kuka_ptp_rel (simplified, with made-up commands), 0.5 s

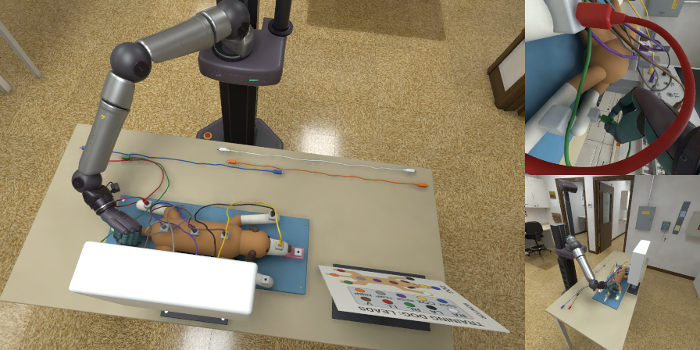R joints 38 81 14 49 -116 -60 -4, 743 -206 91, 82 5 -58, 0 100 8, 0, tips 16 37 123, 16 58 125, 7 45 62, -11 43 56, -22 42 51. Torso joints 755. Base. Camera 920 158 1079, -44 0 -90, -12 99 5

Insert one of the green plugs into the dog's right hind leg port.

PTP_REL {A1 -0.28, A2 -0.19, A3 0.17, A4 0.74, A5 0.33, A6 0.61, A7 -0.47}
SET_thumb({thumb_x -1.0, thumb_y 0.4, thumb_z -0.5})
